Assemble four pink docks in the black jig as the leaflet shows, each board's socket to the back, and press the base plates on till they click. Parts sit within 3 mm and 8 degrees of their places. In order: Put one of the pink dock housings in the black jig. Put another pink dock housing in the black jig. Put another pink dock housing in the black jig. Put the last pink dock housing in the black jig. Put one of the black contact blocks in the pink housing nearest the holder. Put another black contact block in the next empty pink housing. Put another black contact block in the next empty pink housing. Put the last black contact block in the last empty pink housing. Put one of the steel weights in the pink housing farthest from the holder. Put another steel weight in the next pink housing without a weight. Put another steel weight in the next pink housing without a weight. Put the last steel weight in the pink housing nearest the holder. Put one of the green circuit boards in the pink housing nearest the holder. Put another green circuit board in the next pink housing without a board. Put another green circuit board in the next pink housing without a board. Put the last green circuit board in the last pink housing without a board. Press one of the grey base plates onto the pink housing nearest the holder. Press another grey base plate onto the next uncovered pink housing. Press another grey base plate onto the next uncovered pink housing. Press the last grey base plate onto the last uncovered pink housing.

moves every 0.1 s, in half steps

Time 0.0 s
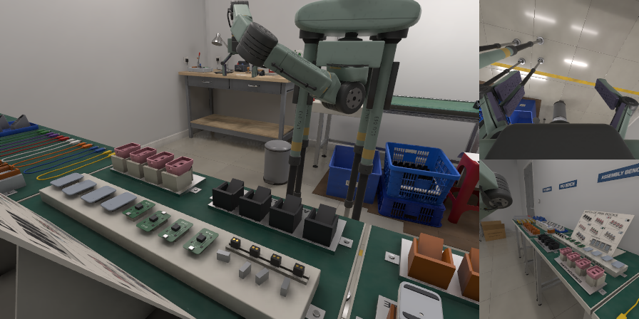C523 R500527538500600500405500532120e512497454

hold
B502498500
B507492500
B515484500
B523476500
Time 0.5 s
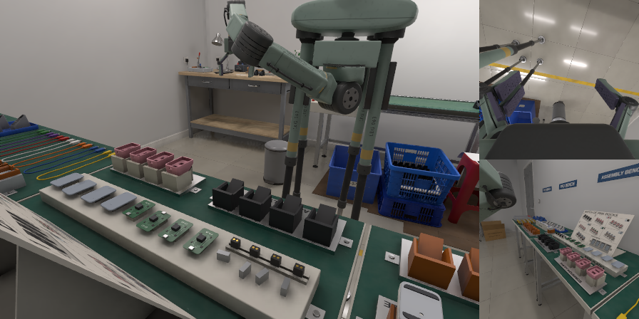C523 R494527536500600500405500532120e508497452

B529470499
B533466499
B536462500
B536461500
B537461500
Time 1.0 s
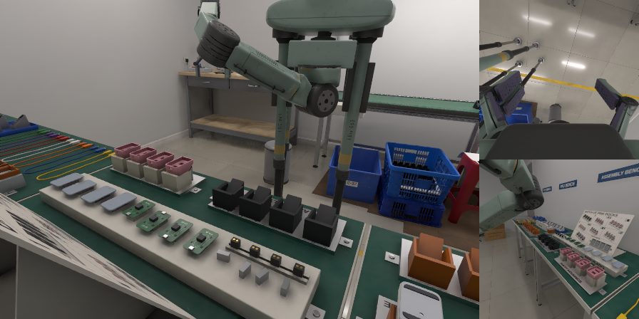C523 R470527525500600500405500533120e485497442

B536463499
B531467499
B527471500
B520478500
B513486500
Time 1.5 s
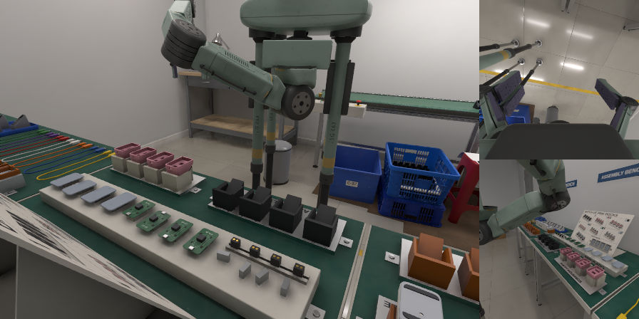C523 R450527516500600500405500533120e464497432

B505495500
hold
hold
hold
hold
hold
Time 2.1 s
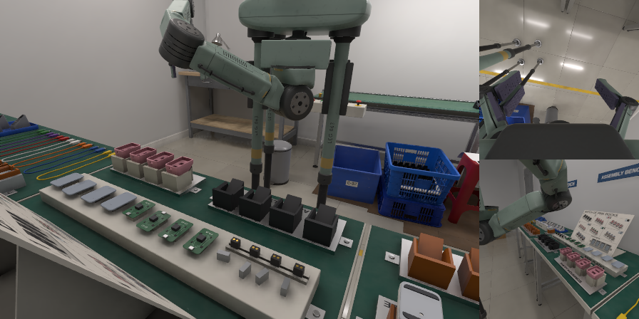C523 R450527516500600500405500533120e462497432

hold
R502502480500500500460
R504506457500500500460
R507512422500502500460
R512516393500506500460
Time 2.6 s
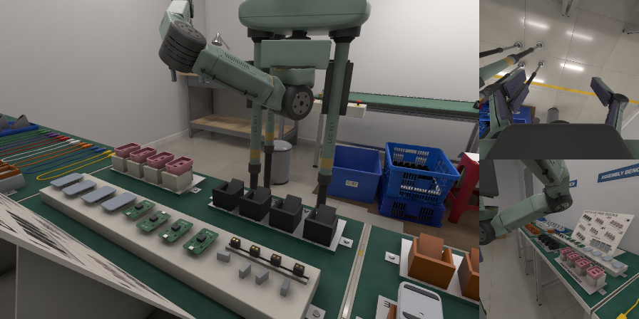C523 R451529504500600500406500534105e464499423

R512518378500508500460e554520386
R512520375499508499460e568514388
R514520374499506499464e584508392
R512520369499508499500e595510394
R512518372499508499500e605504407
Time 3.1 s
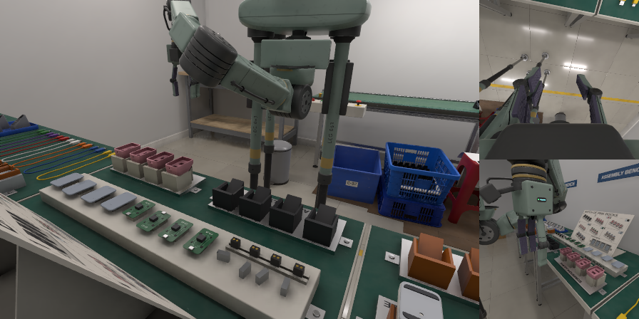C523 R454534470500600501409499540059e483503394

R512518372499508499500e614502418
R513518371499508499500e622500427
R513520371499508499500e621504440
R512520375499506499500e619502454
R512520372499506499500e612506465
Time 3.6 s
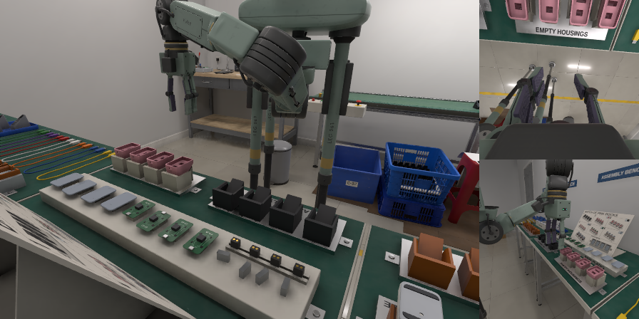C523 R457539436500600501411500546055e515505375

R512518369499508501500e611504475
R512520375499508501500e596512482
R512520378497508500500e587504491
R511522388499506499500e568510495
R508530412497504500500e549510497
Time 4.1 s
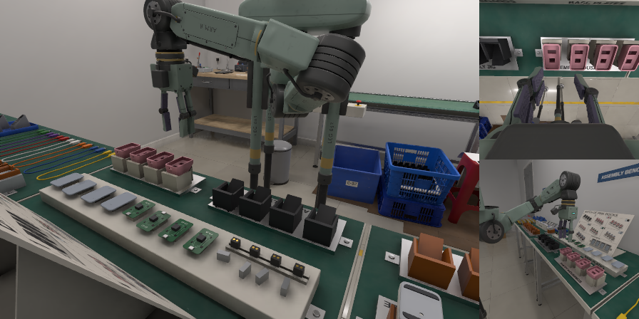C523 R461545404500600501415500552055e540508370

R504536446e535496503
R500532473497502500500e523488505
R501522490
R500510500
R499504501500500500500
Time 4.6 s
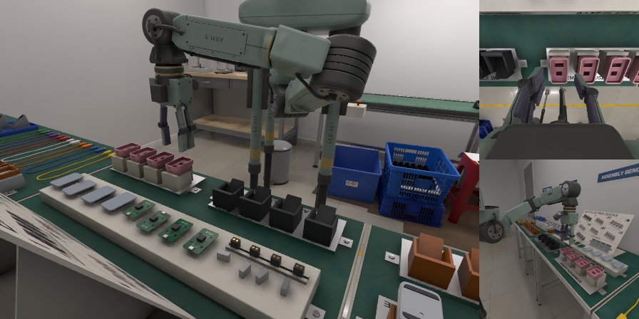C523 R461551399500600500415500553055e545507371

hold
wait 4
R500508500
R501518501
R503532503
R504542504500498500500
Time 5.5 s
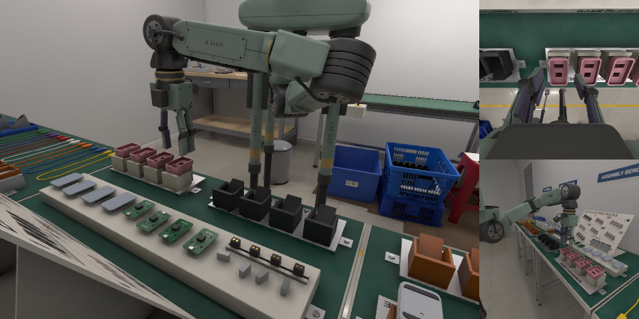C523 R461554399500600500415500553055e545509370

R503544503
R501536501
R503526500
R500516500
R500508500
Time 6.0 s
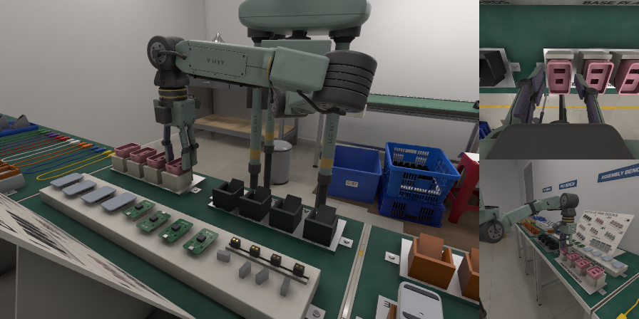C523 R462563400500600500415500552055e546513369

hold
hold
R500500500500500500482
hold
hold
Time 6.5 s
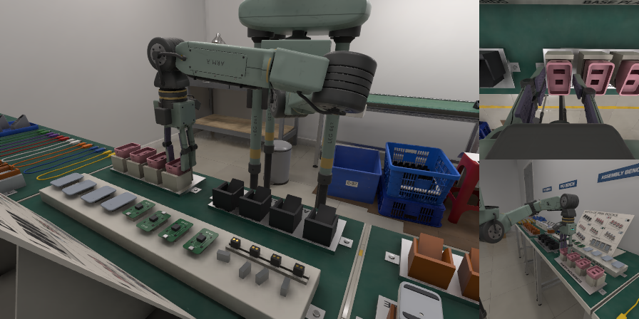C523 R462563400500600500415500552045e546513369

hold
hold
hold
R500500500500500500495
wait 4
R500480500
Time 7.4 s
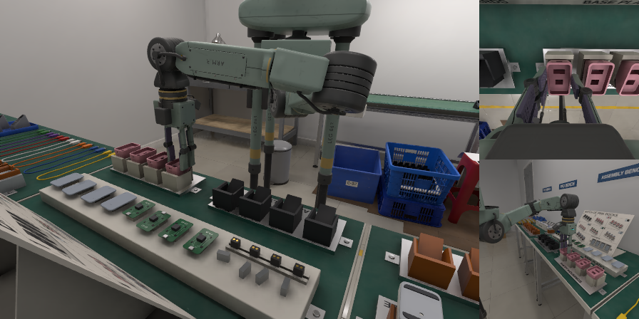C523 R462563400500600500415500552041e546513369

R500458500
R501438499
R511434494
R546452471
R583478449e594506513
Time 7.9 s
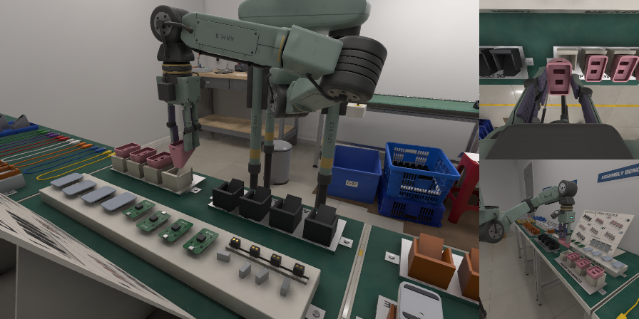C523 R468549396500600500415500553041e550508371

R605494437e626498529
R614500433e629504538
R611502434e621498549
R612506432e614500557
R612504432e606490568
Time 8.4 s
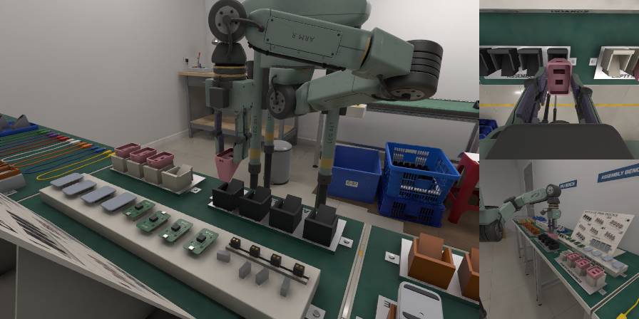C523 R498550378499600500415499553041e583509381

R615504432e596498570
R612502432e580512561
R613504431e570500565
R608504434e558496561
R601502438e544510546
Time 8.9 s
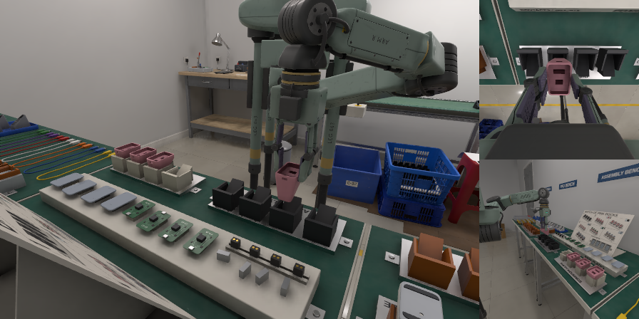C523 R527550360500600500415499553041e604510399

R584502447e532520530
R564504461e521514519
R540506474
R522506485
hold
